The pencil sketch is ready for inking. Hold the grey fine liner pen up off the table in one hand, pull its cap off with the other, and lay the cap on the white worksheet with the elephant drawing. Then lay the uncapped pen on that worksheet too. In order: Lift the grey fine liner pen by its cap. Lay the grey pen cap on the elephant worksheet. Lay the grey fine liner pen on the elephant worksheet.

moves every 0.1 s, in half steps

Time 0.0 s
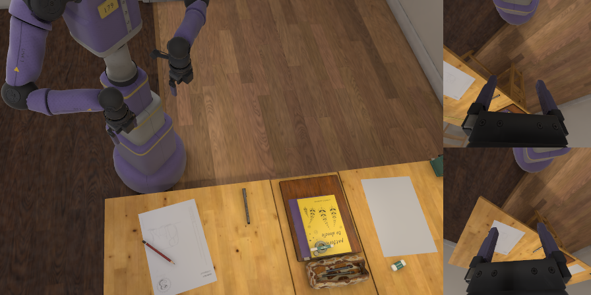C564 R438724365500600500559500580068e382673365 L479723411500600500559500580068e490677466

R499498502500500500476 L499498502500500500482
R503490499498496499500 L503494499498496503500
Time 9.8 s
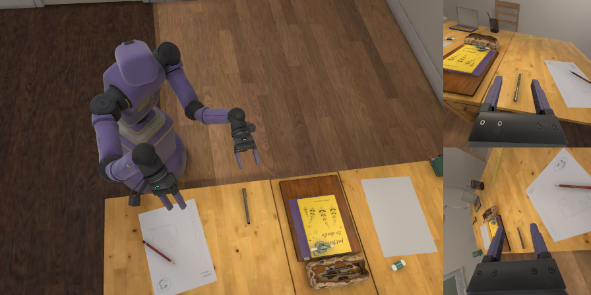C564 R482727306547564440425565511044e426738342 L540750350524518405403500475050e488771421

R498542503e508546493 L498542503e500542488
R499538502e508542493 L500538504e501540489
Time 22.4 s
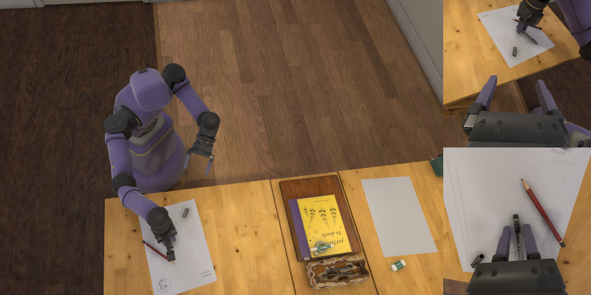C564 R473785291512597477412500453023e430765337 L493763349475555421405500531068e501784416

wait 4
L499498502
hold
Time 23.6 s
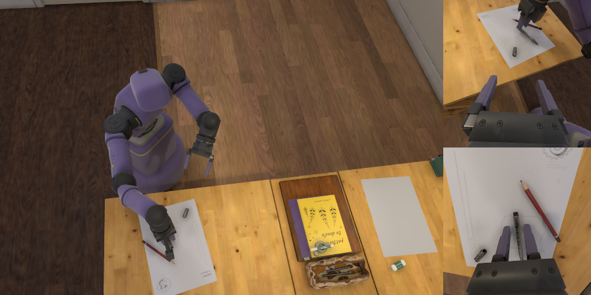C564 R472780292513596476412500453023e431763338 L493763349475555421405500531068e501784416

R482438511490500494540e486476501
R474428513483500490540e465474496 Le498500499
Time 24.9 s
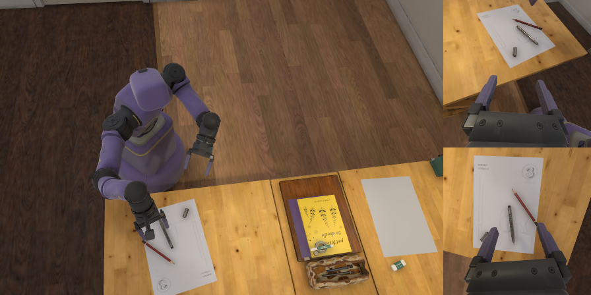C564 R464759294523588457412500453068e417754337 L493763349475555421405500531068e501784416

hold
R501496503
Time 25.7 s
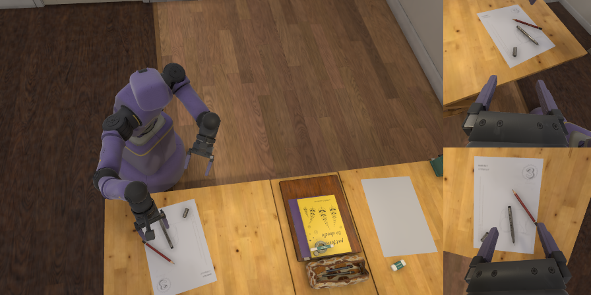C564 R464758294523588457412500453068e418754338 L493763349475555421405500531068e501784416

hold
hold
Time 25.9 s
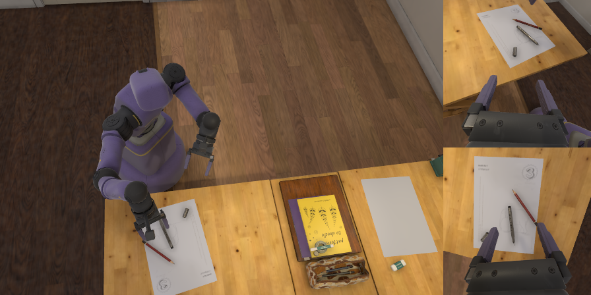C564 R464758294523588457412500453068e418754338 L493763349475555421405500531068e501784416

done
